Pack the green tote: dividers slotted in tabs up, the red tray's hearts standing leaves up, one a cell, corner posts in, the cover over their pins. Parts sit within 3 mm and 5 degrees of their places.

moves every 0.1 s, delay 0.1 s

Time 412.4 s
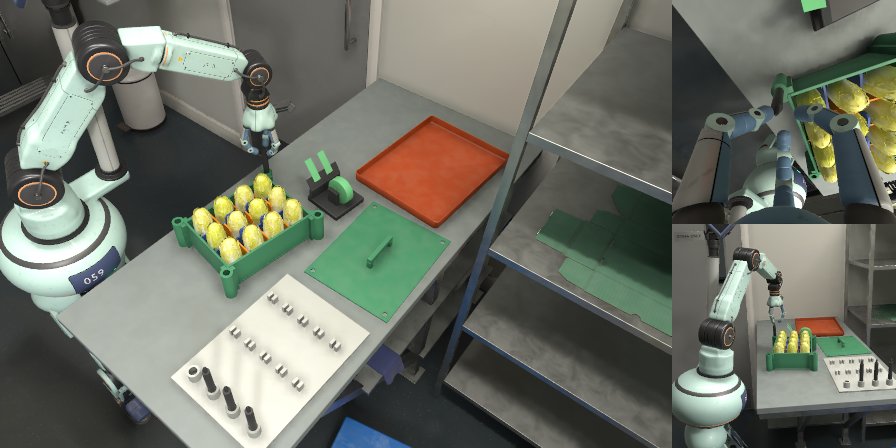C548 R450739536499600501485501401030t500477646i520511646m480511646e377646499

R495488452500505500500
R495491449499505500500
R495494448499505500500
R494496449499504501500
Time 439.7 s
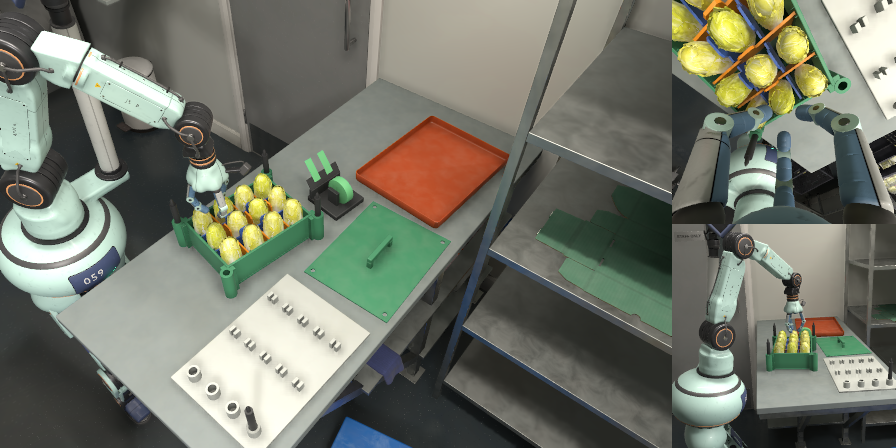C548 R425737476502600500462501407032t500476647i520512647m479512646e349630476

R496500499
hold
hold
hold
R502497501500502500500
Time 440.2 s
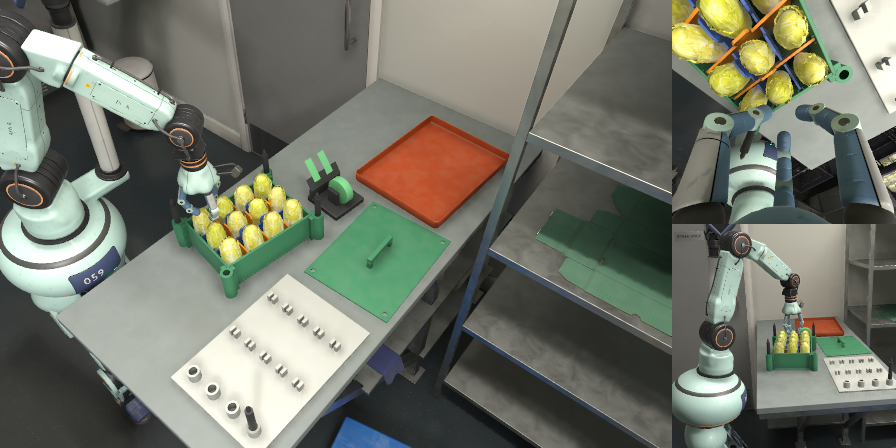C548 R422737475501600500462500407032t500476647i520512647m479512646e347629476

R504494504500504500500t500494500i505503500m495503500
R510492510500507501500t500488500i511506500m490506500
R516493516500510501500
R521500519500512500500
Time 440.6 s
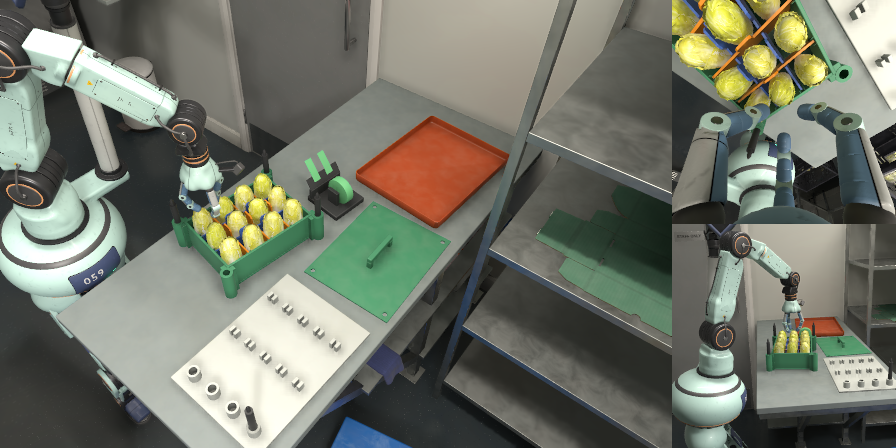C548 R423736476501600500458500409037t500473647i523513647m477513646e348629476

R523508521500513500500
R520517519500513500500
R515522515500512500500
R509522509501509499500
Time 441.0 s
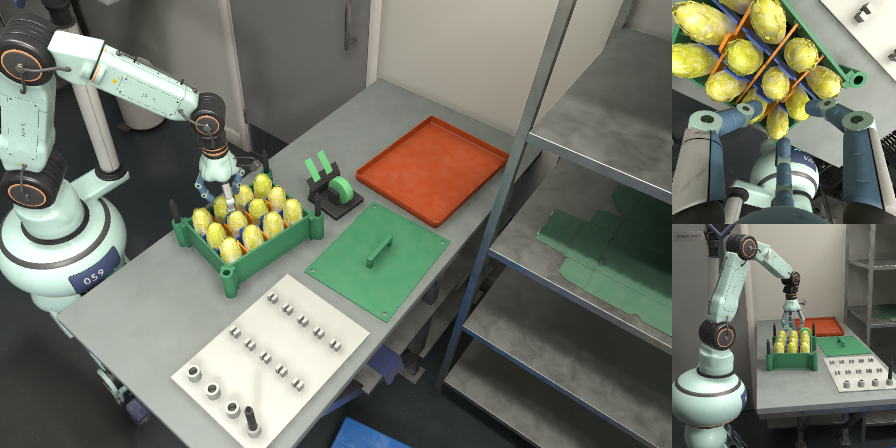C548 R433738485499600499440499420056t500464647i531518647m469518647e357633478

R505518504501506499500
R502511501
R500506500500501500500
hold
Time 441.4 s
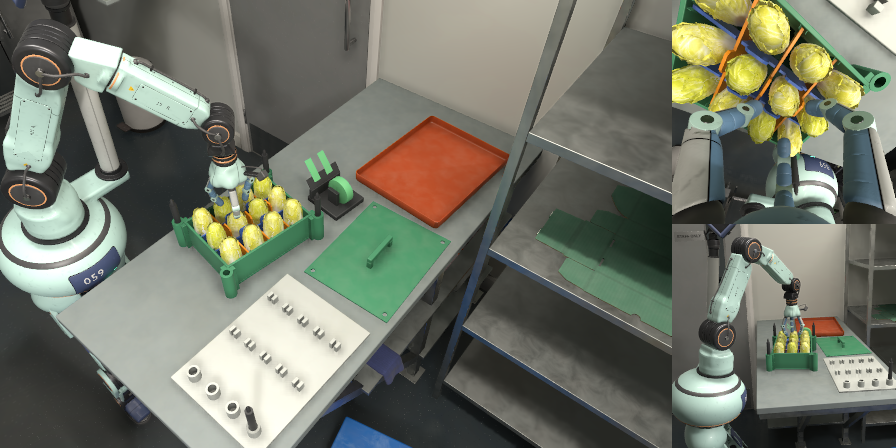C548 R435746488500600500433500426056t500464647i531518647m469518647e363635479

hold
hold
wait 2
R500503500
R500507500
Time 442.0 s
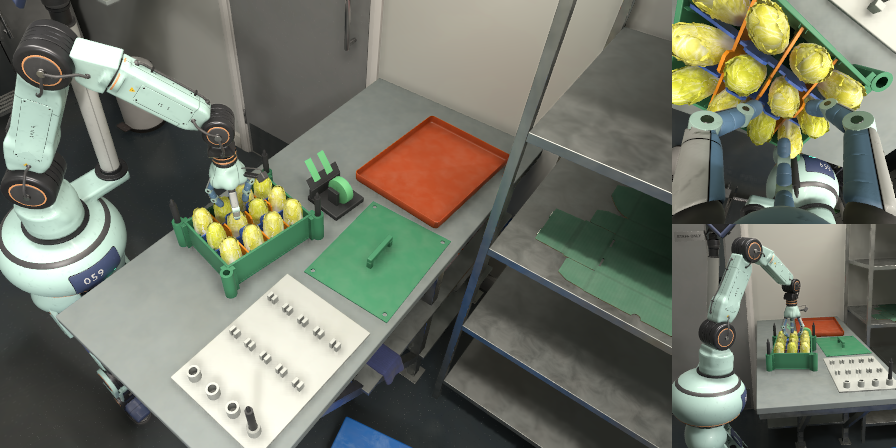C548 R435746488500600500433500426056t500464647i531518647m469518647e363636479

R500513500
R501517500
R501518499
R500517499
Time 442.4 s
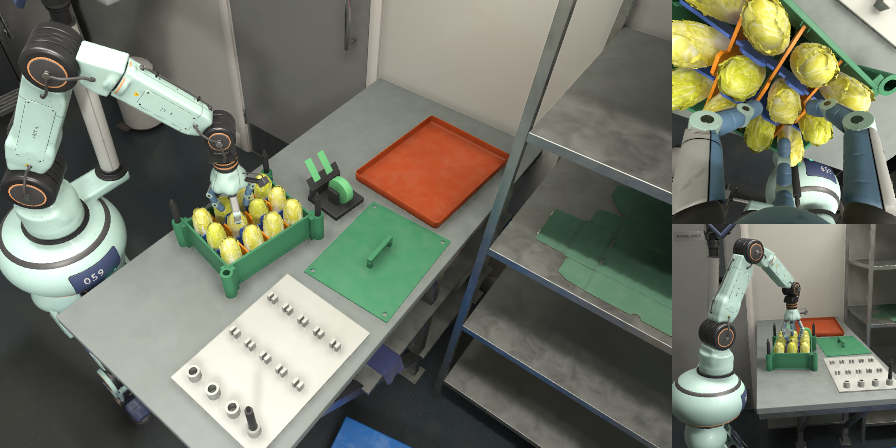C548 R435750488500600500433500426056t500464647i531518647m469518647e366637479

R500511500
R500506501
hold
hold
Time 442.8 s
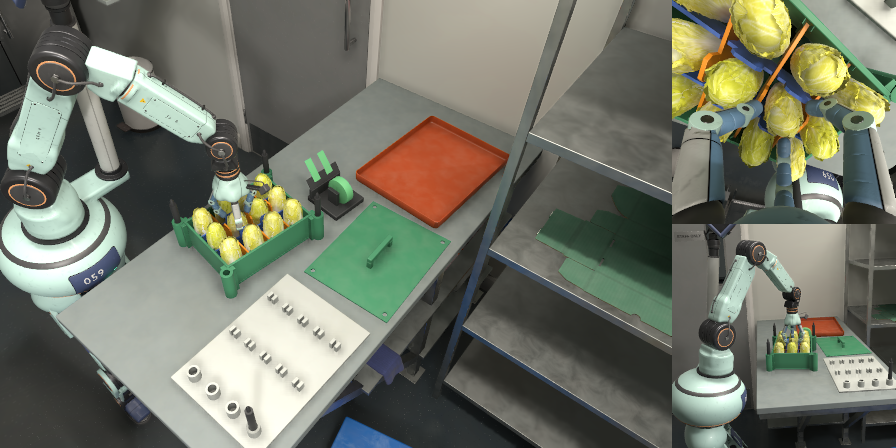C548 R435756488500600500433500426056t500464647i531518647m469518647e369639480

hold
Rt500505500i495497500m504498500
hold
Rt500505500i495497500m504498500
Rt500505500i495497500m504497500
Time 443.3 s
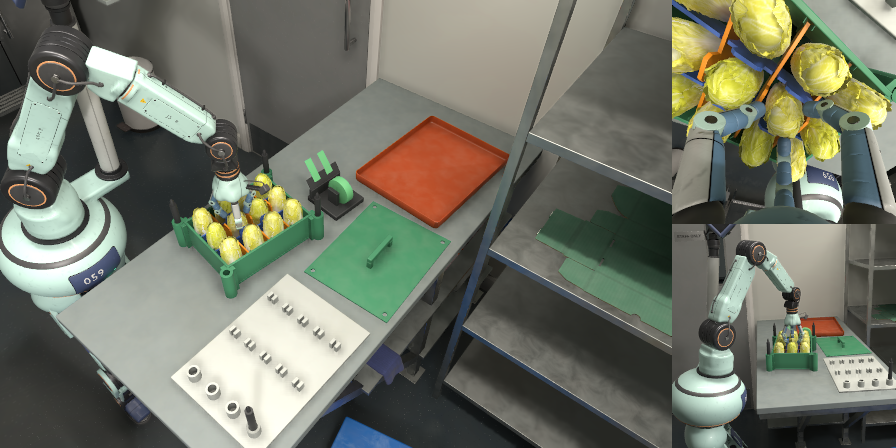C548 R435757488500600500433500426049t500468647i528516647m472517647e369639480

Rt500505500i495497500m504497500
Rt500501500i495497500m500499500
Rt500503499i497498499m503498499
Rt500505498i494497497m507496497
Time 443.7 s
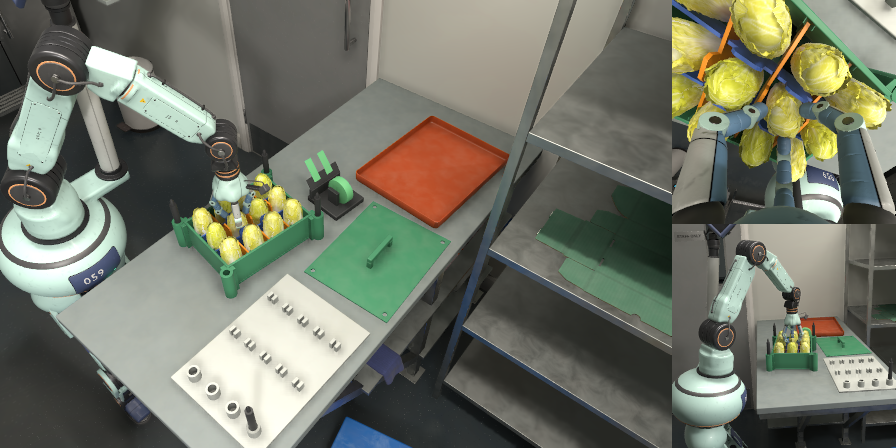C548 R435757488500600500433500426044t500470647i524514647m473516647e369639480

R500499500t500506498i495497497
R500497500
R500496500
Rm506496498
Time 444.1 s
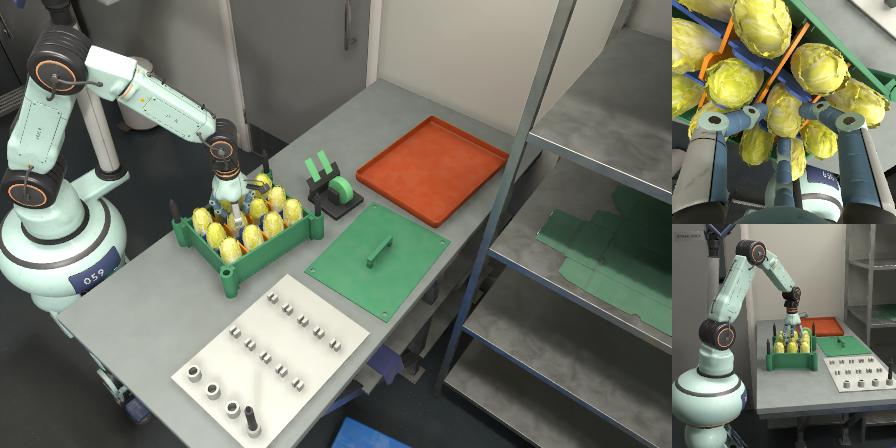C548 R435756488500600500433500426042t500471647i524514646m474515646e369638480

R500499500
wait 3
R500499501
R500499502
R499500502
R499500502
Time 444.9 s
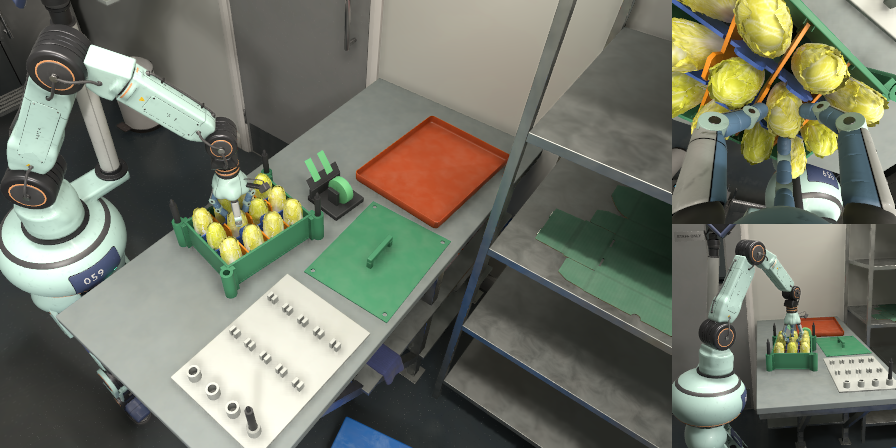C548 R435755488500600500433500426042t500471647i524514646m474515646e368638480

R500499501
hold
hold
hold
R500500500
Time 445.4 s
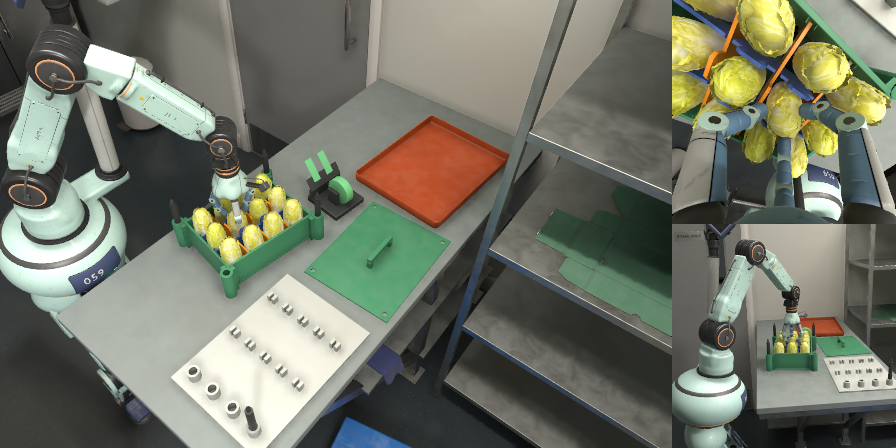C548 R435755489500600500433500426042t500471647i524514646m474515646e368638480

hold
R500501500
R500502500
R500503500
R500503500
hold
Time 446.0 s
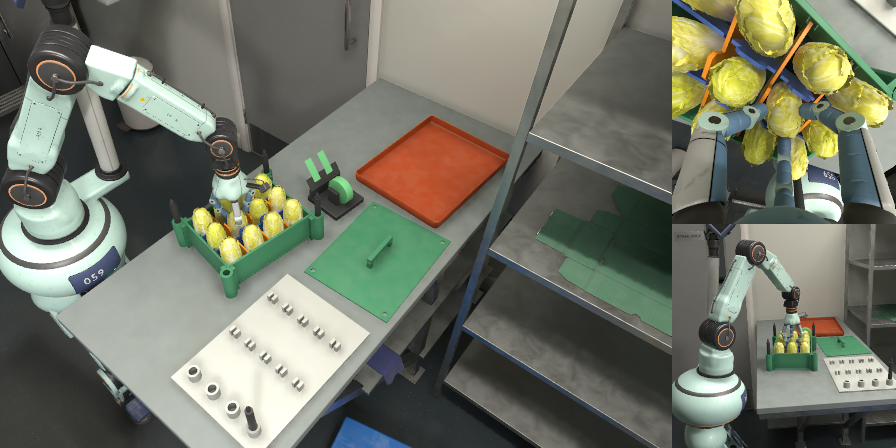C548 R435756489500600500433500426042t500471647i524514646m474515646e369638480

hold
Rt500504499i496498499m504497499
Rt500501500i499499500m501499500
Rt500499500i501501500m499501500
Rt500497500i503502500m497502500
Rt500496500i503502500m497502500
hold
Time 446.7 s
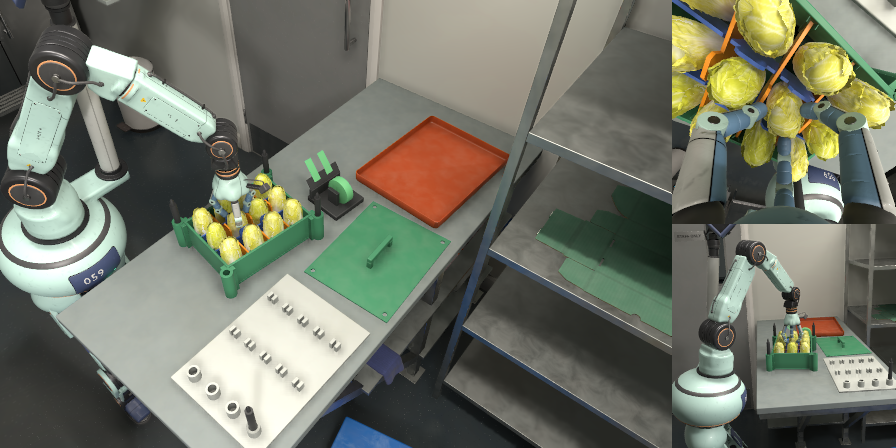C548 R435757489500600500433500426046t500469647i526515647m472516647e369639480

Ri502501500m499500500
Ri502501500
hold
hold
R500494500
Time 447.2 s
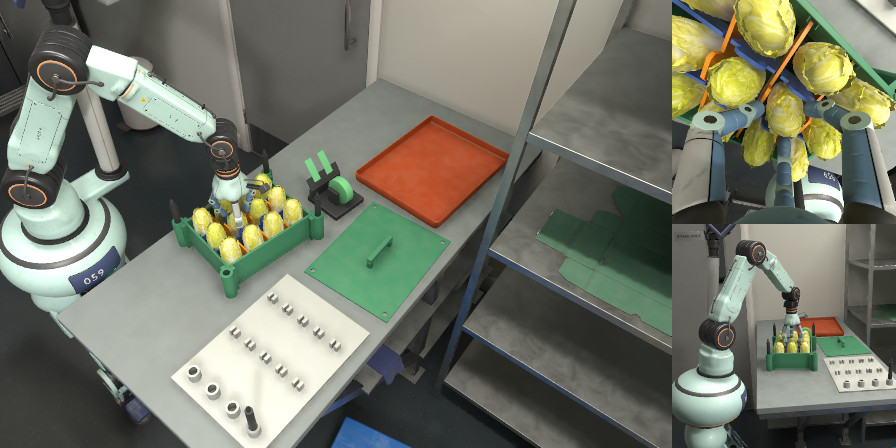C548 R435757489500600500433500426052t500466647i529517647m470517647e369639480

R500487499
R500477496
R499469490t500498500i502501500m499501500
R498469479
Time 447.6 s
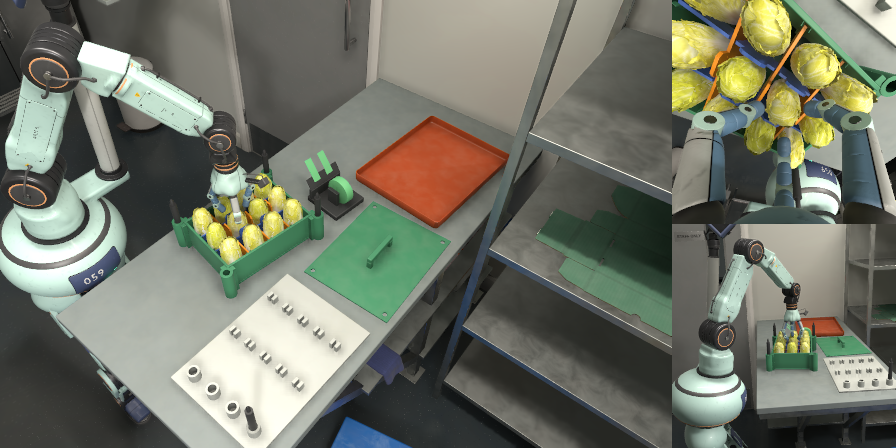C548 R435749488500600500433500426052t500466647i529517647m470517647e366637479

R498475468
R497486461m499500500
R497496459
R498508465
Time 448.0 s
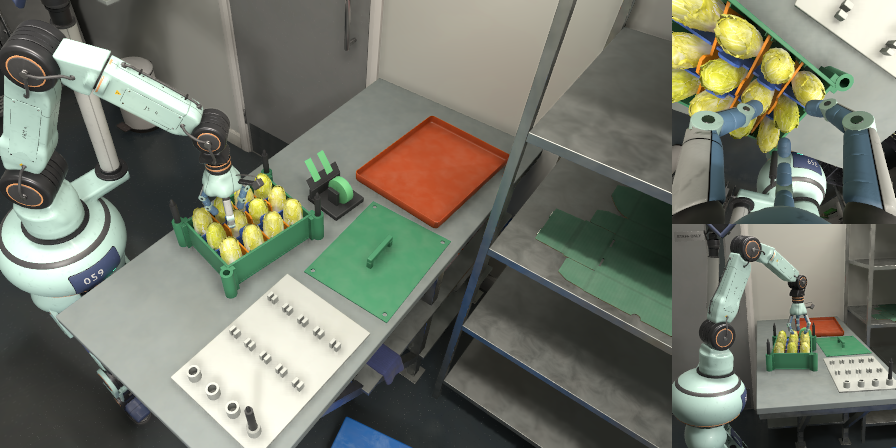C548 R434741474500600500433500426056t500464647i531518647m469518647e359634476

R499514474
R499514487
R499510495
hold
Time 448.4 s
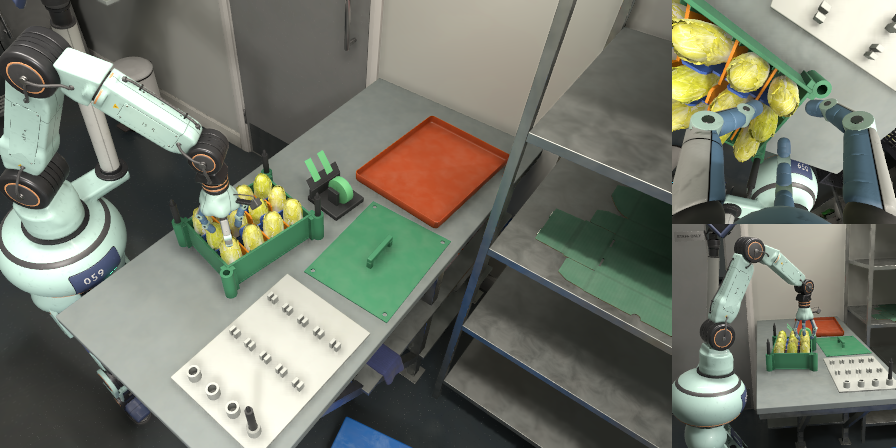C548 R434746464500600500433500426056t500464647i531518647m469518647e361635472

hold
hold
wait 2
R500503501
R500507501
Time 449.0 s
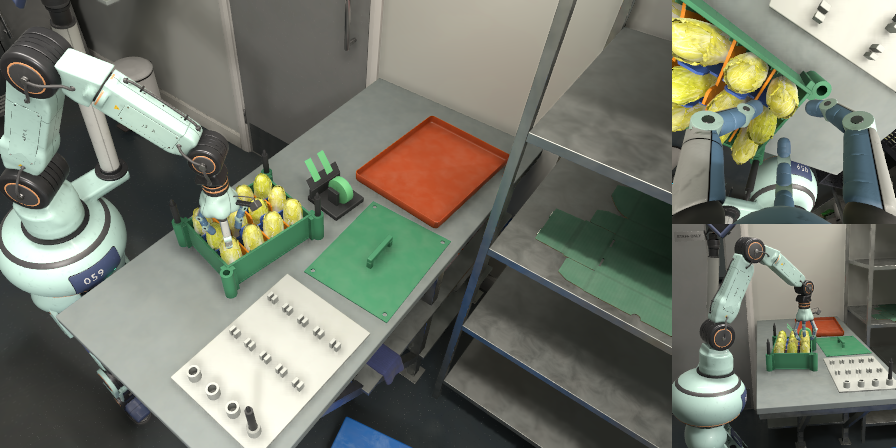C548 R434746464500600500433500426056t500464647i531518647m469518647e362635472

R500513501
R500517500
R500519500
R500517500
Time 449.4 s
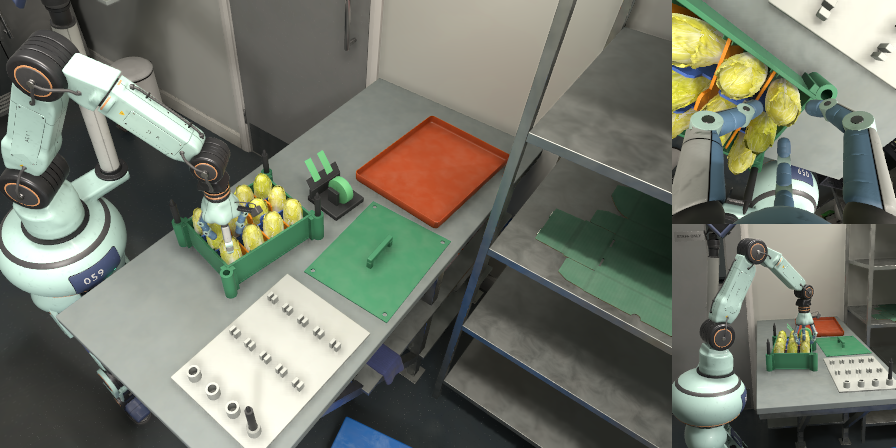C548 R434752464500600500433500426056t500464647i531518647m469518647e364637472

R500512500
R500506500
R500502500
hold
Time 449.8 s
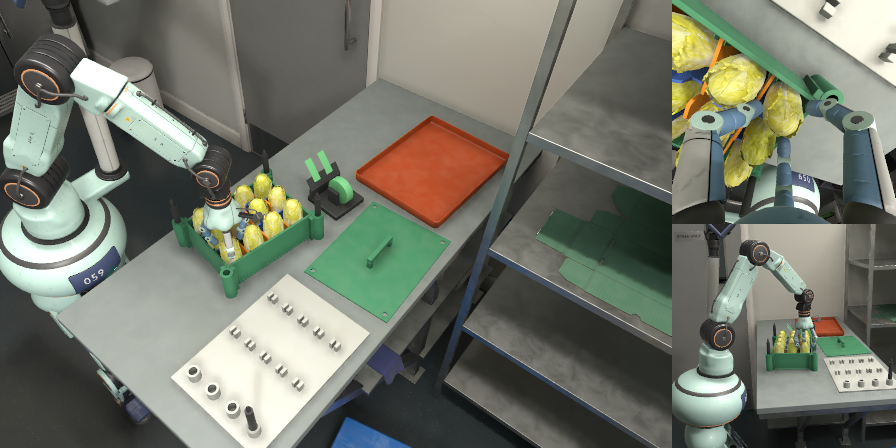C548 R433757465500600500433500426056t500464647i531518647m469518647e367638471

hold
Rt500506500i495497500m505497500
hold
Rt500506500i495497500
Rt500506500i495497500m505497500
Rt500501500i495497500m505497500
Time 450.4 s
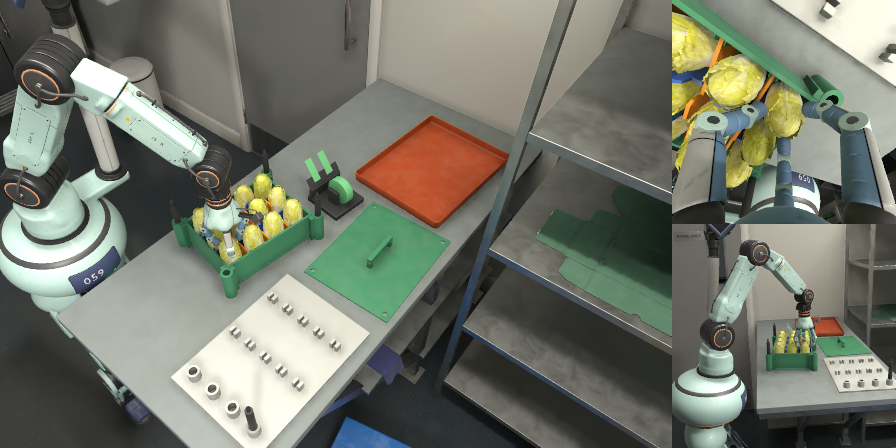C548 R434757465500600500433500426046t500469647i527516647m473515647e367638471

Rt500503499i498499499m502499499
Rt500506497i494497497m506497497
Rt500507497i494497497
R500499500t500506498
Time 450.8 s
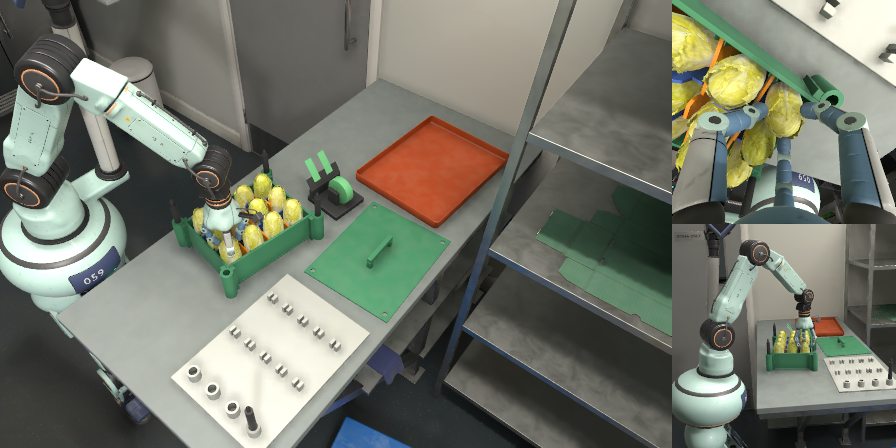C548 R434757465500600500433500426043t500471647i525515647m475515646e367638471

R500497500m505496498
R500496500
R500497500
hold
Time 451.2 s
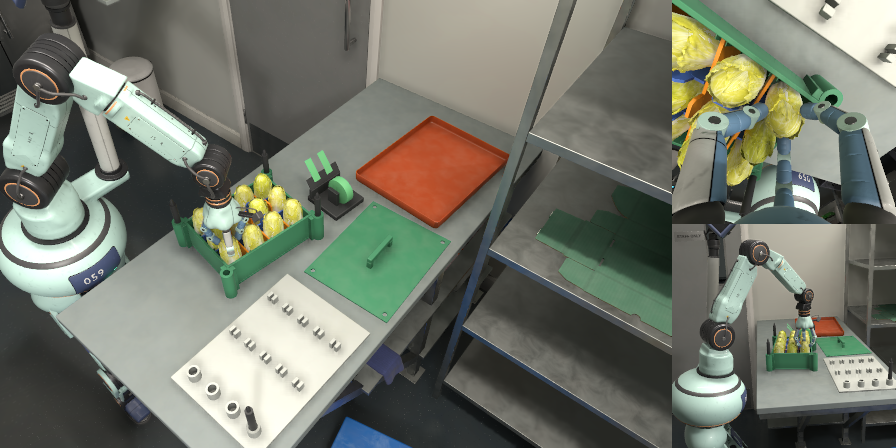C548 R434756465500600500433500426043t500471647i525515646m475515646e367638471

R500499500
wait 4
R501500501
hold
hold
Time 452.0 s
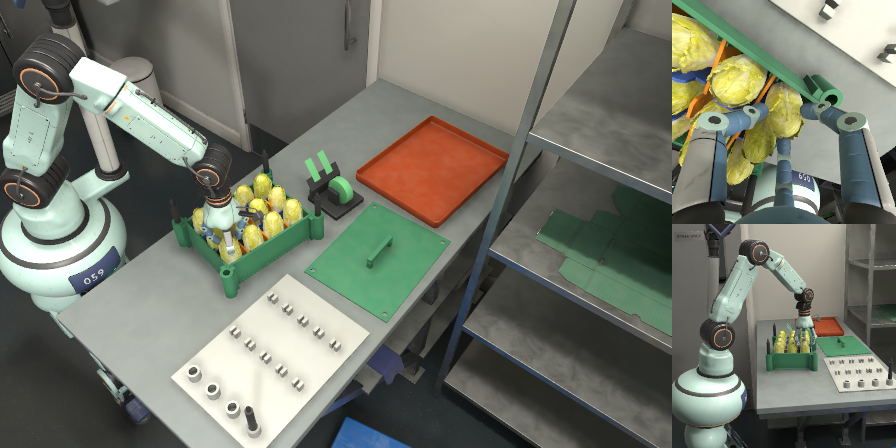C548 R434756465500600500433500426043t500471647i525515646m474515646e367638471

R500499501
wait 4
R501500501
R501501501
R500503501i495496498
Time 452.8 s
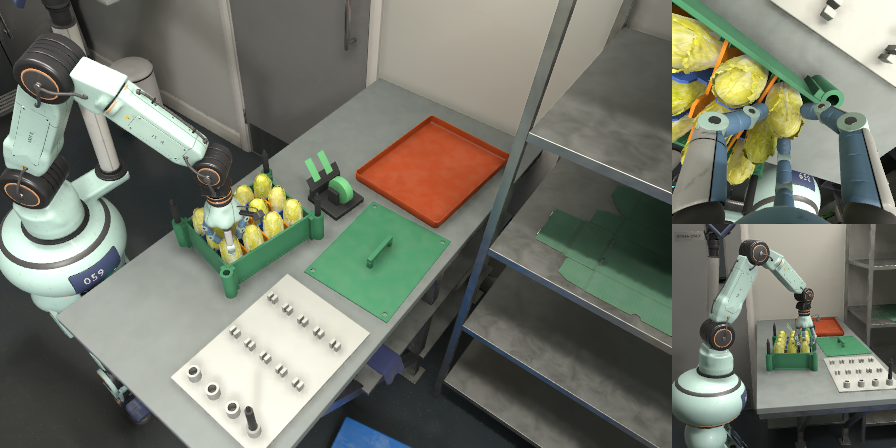C548 R434755465500600500433500426043t500471647i525515646m474515646e367638472

R500503500
R500502500
R500501500
hold
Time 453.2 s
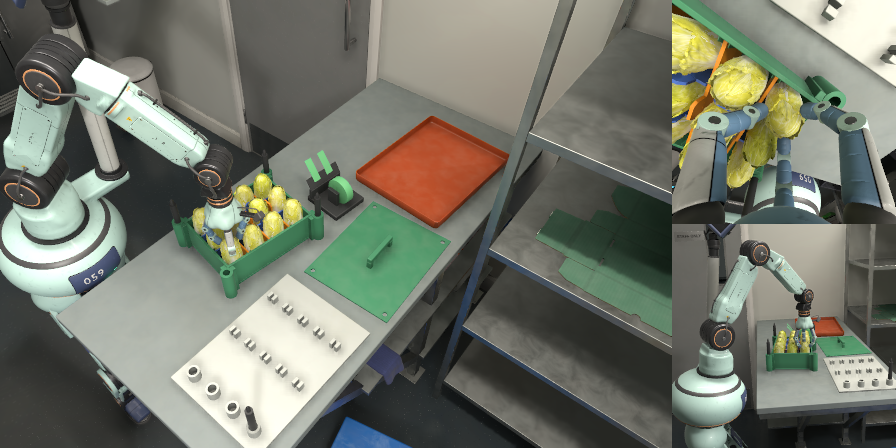C548 R434757465500600500433500426043t500471647i525515646m475515646e367639472

hold
R500500500t500504499i496497499m504497499
Rt500501500i499499500m501499500
Rt500499500i501501500m499501500
Rt500497500i503502500m497502500
Rt500496500i503502500m497502500
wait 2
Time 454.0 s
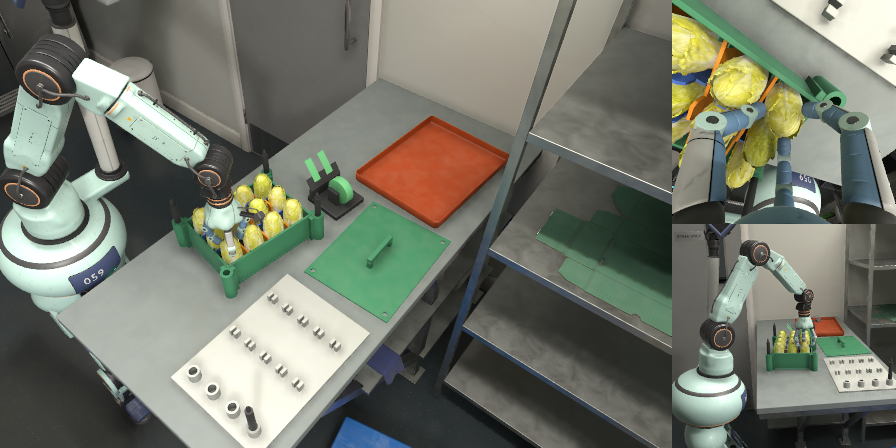C548 R434757465500600500433500426049t500468647i528516647m472516647e367639472

hold
hold
hold
R500495500
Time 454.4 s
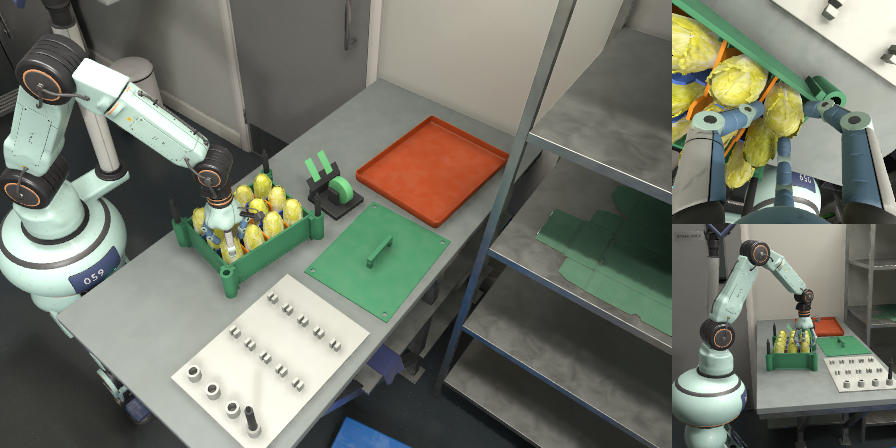C548 R434757465500600500433500426051t500466647i529517647m471517647e368639472

R500488499
R501479494
R503474486499501499500t500506500i496497500m504497500
R506477474498502499500
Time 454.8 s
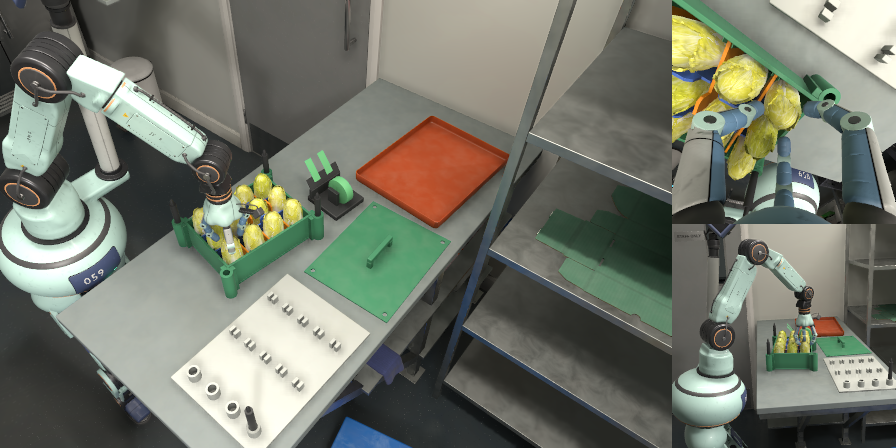C548 R434753465500600500433500426051t500466647i529517647m471517647e365637472

R508481463498502499500t500506500i496497500m504497500
R510487455498502499500t500506500i495497500m505498500
R510492452497502499500m505498500
R511494449497502499500t500504499i496498499m504498499
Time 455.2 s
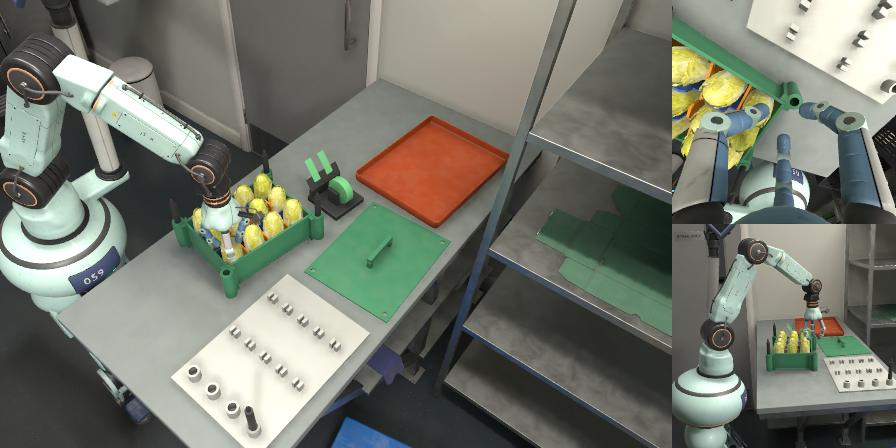C548 R437744453502600498431500428041t500472647i525514647m475514647e363637468

R511496449497502499500t500501500i498499500m502499500
R511497449496503499500
R511497449496503498500
R511498450497502498500
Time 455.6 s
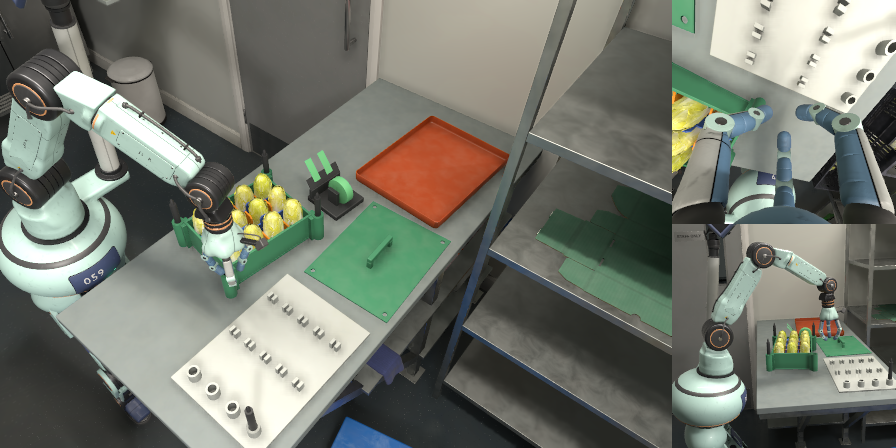C548 R442742430503600494429498430032t500476647i521512646m479512646e368641461

R511498449497502499500
R511499449497502499500
R511500449496502498500
R511500449496503498500
